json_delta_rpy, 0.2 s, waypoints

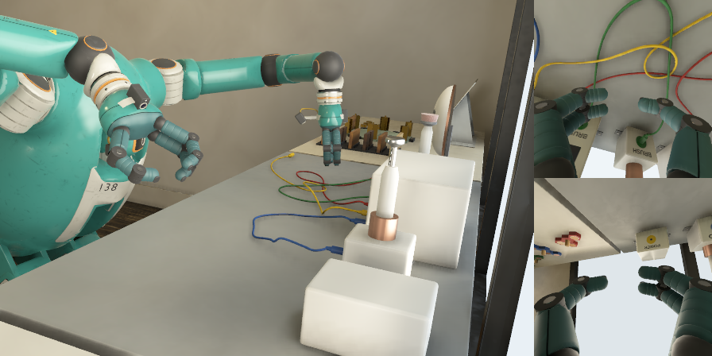R 510 -381 1002, 78 -25 -57, 30 95 1, 37, tips 0 -28 129, 12 27 130, -12 27 130. L 556 269 905, 15 -3 -99, -31 95 -7, 37, tips 0 28 130, 12 -26 130, -12 -26 130. Base. Camera 872 -971 1189, -35 90 -25, 92 38 8

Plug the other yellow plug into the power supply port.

{"right": {"position": {"x": -0.2, "y": 0.2, "z": 0.3}, "rotation": {"roll": 0.0, "pitch": 0.0, "yaw": -0.1}, "thumb": {"thumb_x": 0.0, "thumb_y": 0.2, "thumb_z": -0.3}, "index": {"index_x": 0.0, "index_y": -0.3, "index_z": -0.1}, "middle": {"middle_x": 0.0, "middle_y": -0.3, "middle_z": -0.1}}, "left": {"position": {"x": -33.9, "y": 55.9, "z": 3.0}, "rotation": {"roll": 0.0, "pitch": 0.0, "yaw": 8.5}, "thumb": {"thumb_x": 0.0, "thumb_y": 0.1, "thumb_z": -0.5}, "index": {"index_x": 0.0, "index_y": -0.2, "index_z": -0.3}, "middle": {"middle_x": 0.0, "middle_y": 0.1, "middle_z": 0.1}}, "base": {"forward": 0.1, "left": 0.0, "turn_left": 0.0}}
